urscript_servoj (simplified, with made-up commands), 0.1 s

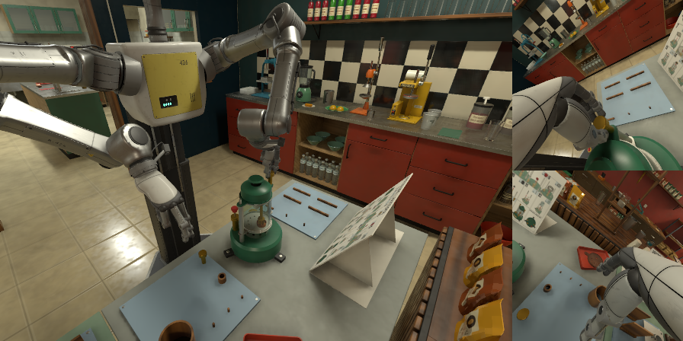R joints 83 80 -127 139 8 -55 114, 494 -287 272, 0 0 -100, 100 1 0, 104, tips 9 -10 133, 25 112 135, 6 113 135, -11 43 72. L joints 109 21 -126 86 -62 79 -7, 521 79 286, 0 -1 -100, 29 -96 1, 19, tips 15 -31 134, 26 -67 135, 7 -66 135, -11 -46 60. Torso joints 888. Base. Camera 980 -506 700, -59 65 -48, 74 67 0
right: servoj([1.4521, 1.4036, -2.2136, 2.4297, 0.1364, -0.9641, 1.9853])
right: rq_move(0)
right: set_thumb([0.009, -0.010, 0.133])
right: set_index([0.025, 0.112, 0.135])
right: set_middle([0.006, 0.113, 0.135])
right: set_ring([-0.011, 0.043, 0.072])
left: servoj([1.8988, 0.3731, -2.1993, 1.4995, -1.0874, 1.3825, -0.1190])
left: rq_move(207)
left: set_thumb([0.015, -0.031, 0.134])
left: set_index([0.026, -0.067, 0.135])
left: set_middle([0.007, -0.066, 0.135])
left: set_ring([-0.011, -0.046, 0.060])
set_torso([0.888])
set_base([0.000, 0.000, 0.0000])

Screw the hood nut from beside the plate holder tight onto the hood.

right: servoj([1.4534, 1.4025, -2.2133, 2.4295, 0.1381, -0.9646, 1.9850])
right: set_index([0.025, 0.113, 0.135])
left: servoj([1.9677, 0.3485, -2.2092, 1.6404, -1.3213, 1.2846, -0.3138])
left: rq_move(244)
left: set_thumb([0.011, -0.048, 0.129])
left: set_index([0.025, -0.061, 0.133])
left: set_middle([0.006, -0.056, 0.130])
set_base([0.000, 0.000, 0.0004])
